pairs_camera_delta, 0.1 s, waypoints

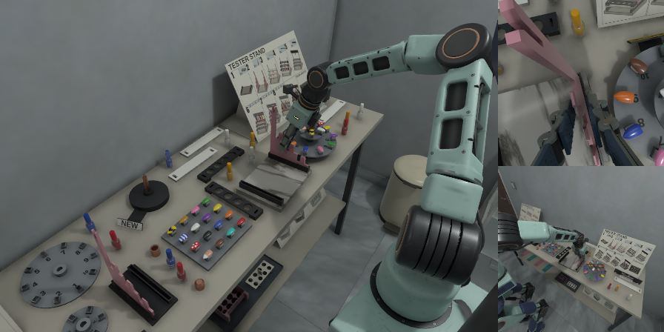R 117 -72 1162, -29 60 75, 55 -54 64, 20. Base. Camera 796, 0 -76 -65

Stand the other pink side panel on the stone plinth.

position x=+4 y=-9 z=-11 rotation rx=+0.5 ry=+0.5 rz=+0.1 | base forward=+0 left=+0 turn_left=+0.0
